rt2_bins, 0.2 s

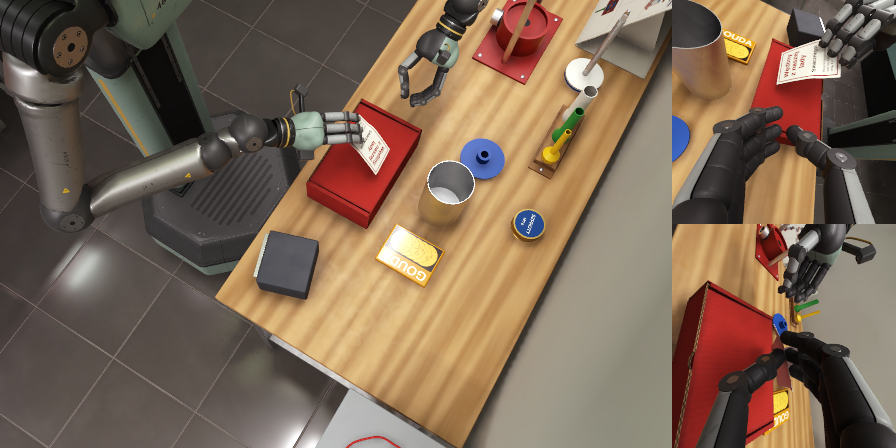R 455 56 949, 63 67 -39, 51 3 86, 0, tips 0 -7 145, 23 5 146, 0 7 148, -23 12 146. L 511 205 932, -7 -73 -68, -96 -14 26, 4, tips 0 12 145, 23 -10 146, 0 -10 147, -23 -11 146. Base. Camera 744 -494 2142, -17 28 -95, 85 53 1

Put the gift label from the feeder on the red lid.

0 132 128 117 127 127 126 255 128 128 128 128 128 128 128 128 128 128 128 128 128 128 128 128 128 128 245 128 128 128 128 128 128 128 128 128 128 128 128 128 128 128
